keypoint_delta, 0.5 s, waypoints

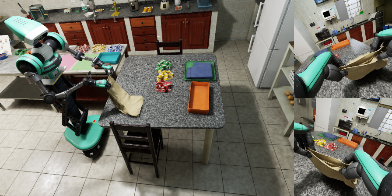R -508 1091 1401, 31 87 38, 95 -30 -9, 1, tips 13 40 124, 21 54 127, 4 57 125, -12 52 120, -28 51 110. L -493 1080 1531, 24 89 -38, -94 31 15, 0, tips 16 -37 125, 22 -51 126, 4 -49 125, -13 -46 122, -27 -49 110. Base. Camera 2109, -9 68 73, 99 13 0

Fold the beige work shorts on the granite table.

R499500499504498500496501501t507536479i498474488m501490495r500499500l500500500 L500500500t505459478i497524488m501511494l500500500 B407521499
